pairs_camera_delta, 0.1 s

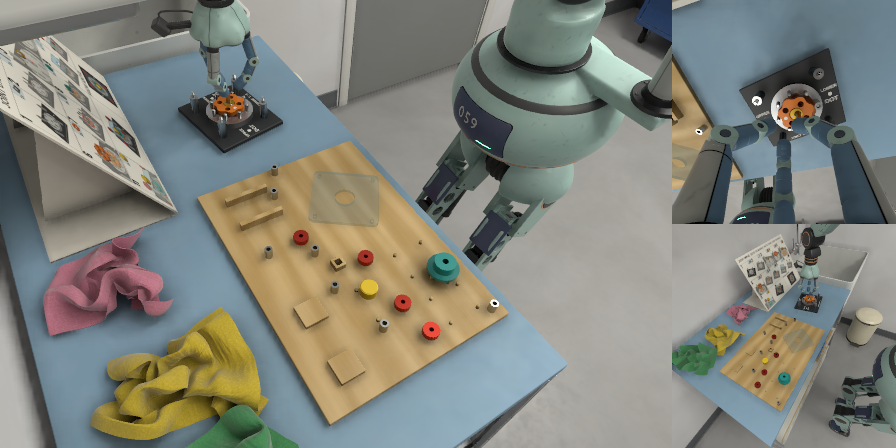R -191 -248 855, -6 64 77, 20 -75 63, 21, tips 0 -19 146, 16 9 147, -16 9 146. Base. Camera 606, 6 -64 -77

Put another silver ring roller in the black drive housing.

position x=+29 y=+41 z=-20 rotation rx=+0.0 ry=-0.7 rz=-0.7 grip=-1 thumb thumb_x=+0 thumb_y=+1 thumb_z=+0 index index_x=+0 index_y=+0 index_z=+0 middle middle_x=+0 middle_y=+0 middle_z=+0 | base forward=+0 left=+0 turn_left=+0.0
